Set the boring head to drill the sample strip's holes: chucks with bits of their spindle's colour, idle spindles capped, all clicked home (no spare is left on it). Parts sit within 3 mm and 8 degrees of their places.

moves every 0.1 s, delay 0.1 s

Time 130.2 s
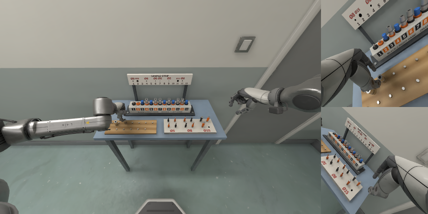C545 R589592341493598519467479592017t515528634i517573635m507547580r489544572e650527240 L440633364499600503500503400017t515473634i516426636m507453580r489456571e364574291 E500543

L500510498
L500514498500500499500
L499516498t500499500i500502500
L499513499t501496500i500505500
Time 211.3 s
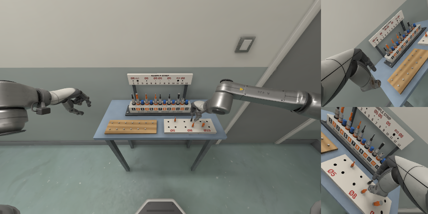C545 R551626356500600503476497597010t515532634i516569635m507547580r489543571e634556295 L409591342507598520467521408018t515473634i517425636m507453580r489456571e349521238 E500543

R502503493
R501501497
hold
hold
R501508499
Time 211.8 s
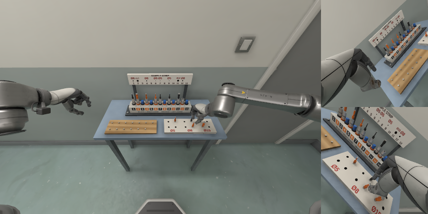C545 R552628354500600502474498597010t515532634i516569635m507547580r489543571e636556293 L409591342507598519467521408018t515473634i517425636m507453580r489456571e349521238 E500543

R501517500500499500500
R501525500
R501527499t500502500i500498500
R501522498t501505500i501495500
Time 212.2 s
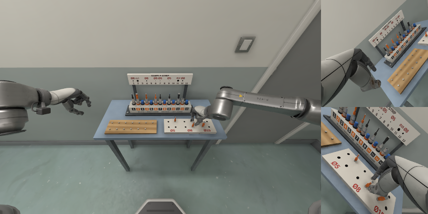C545 R552634354500600502474498596010t515532634i516569635m507547580r489543571e636560293 L409591342507598520467521408018t515473634i517425636m507453580r489456571e349521238 E500543

R501514499t501505500i501495500
R500506499t501505500i501495500
Rt501504500i500496500
R500499499t500503499i500496499
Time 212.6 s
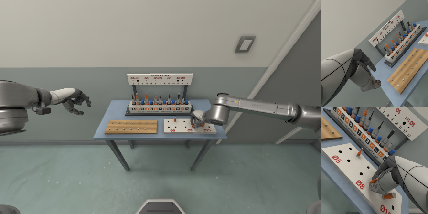C545 R553641354500600502474498596002t516537634i517564636m507547580r489543571e635564293 L409591341507598520467521408018t515473634i517425636m507453580r489456571e349521238 E500543

Rt501507497i501492497m500500497r500500497
Rt501509497i502490496
R500498499t501509497m500500496r500500497
R500491499t501510497m500500497r500500497
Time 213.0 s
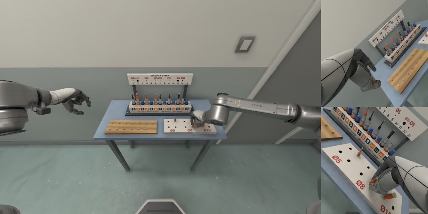C545 R552642354500600502474498596000t517538634i517561635m507547578r489543569e635564293 L409591342507598519467521408018t515473634i517425636m507453580r489456571e349521238 E500543

R500482500t501511497i501491497m500500497r500500497
R499469503t501511497m500500497r500500497
R497460509501501501500t500511497m500500497r500501497
R494459522504505501500t501510497i502490497m500500497r500501497
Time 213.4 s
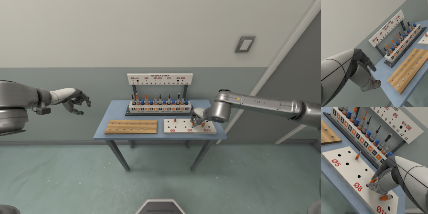C545 R552635355500600502474498596000t517539634i517562635m507547574r489543565e635560293 L409591341507598520467521408018t515473634i517425636m507453580r489456571e349521238 E500543

R489466534507508501500t501510497m500500497r500501497
R486474542509509501500t501510497i502489496m500500497
R485479545509509501500t500510497m500500497r500501498
R485481545509509501500t500510497m500501497
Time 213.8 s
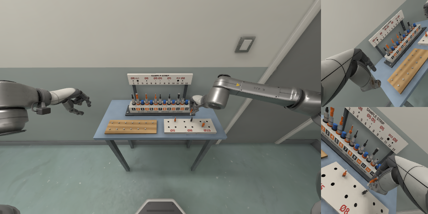C545 R548620368499599510483489598000t517539634i518562635m507548571r489545562e631556300 L409591342507598520467521408018t515473634i517425636m507453580r489456571e349522238 E500543

R485481544510508501500t501511497r500502499
R487484540509507500500t501511497
R490488533507506500500t501511497i501490497
R493496522506505500500t501511497
